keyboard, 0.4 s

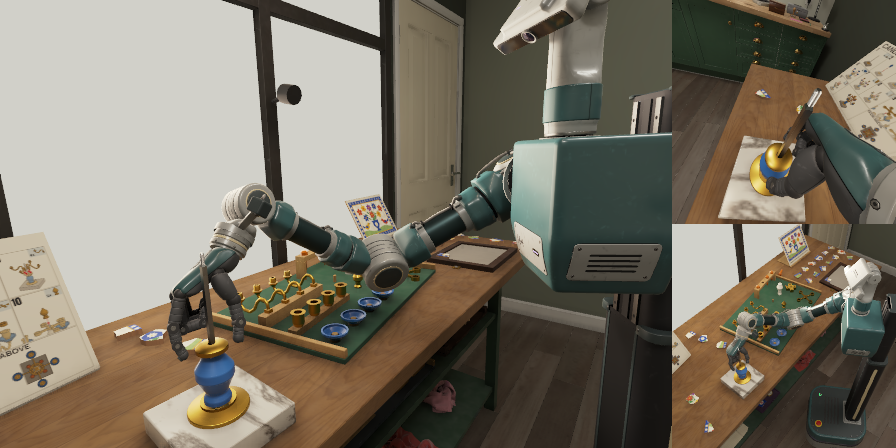R -192 261 491, 20 94 -29, -84 1 -54, 41, tips 15 8 124, 15 85 125, 6 43 74, -10 40 66, -21 39 60. Base. Camera 399, -1 19 98, 100 4 0

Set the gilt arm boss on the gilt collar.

> d4 r14 w73 e1 z16 thumb 0 -7 0 index 0 7 0
